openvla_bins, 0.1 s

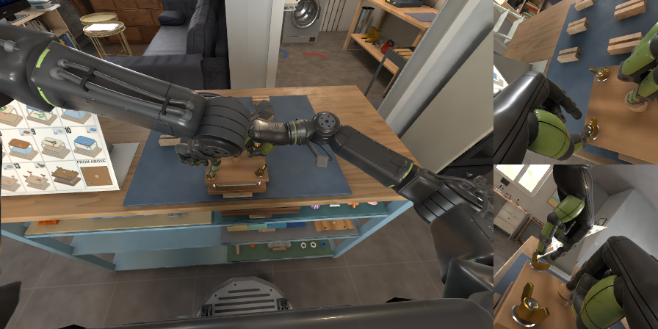R -23 -28 505, -71 47 52, -70 -41 -59, 0, tips 21 44 80, 17 51 125, 6 44 75, -10 40 66, -22 39 60. L -91 3 466, -2 63 78, 65 60 -47, 7, tips 15 -31 124, 16 -63 125, 6 -44 74, -10 -40 66, -21 -39 60. Base. Head -4 51. Camera 476, 0 -63 -78

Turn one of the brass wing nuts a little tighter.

128 128 128 128 128 128 0 128 128 128 129 127 128 128 128 128 128 128 128 128 128 128 130 131 130 128 129 129 20 128 128 128 128 128 128 128 128 128 128 128 128 128 128 128 128 128 128 128 128
